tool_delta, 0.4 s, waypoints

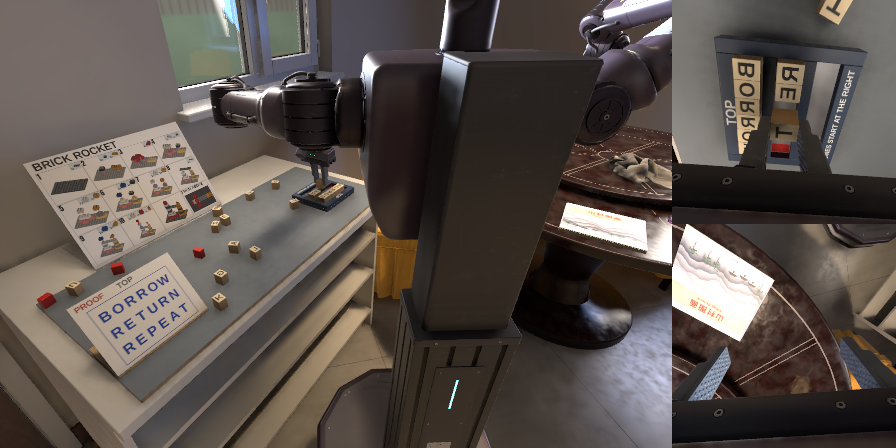R 644 303 923, 0 100 0, -100 0 -3, 110. L -56 503 1075, 8 99 11, -83 1 56, 25. Base. Camera 582, -1 53 85, 100 1 0

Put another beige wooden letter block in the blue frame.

R500500500500500500500 L501500502500500500475 B500500500
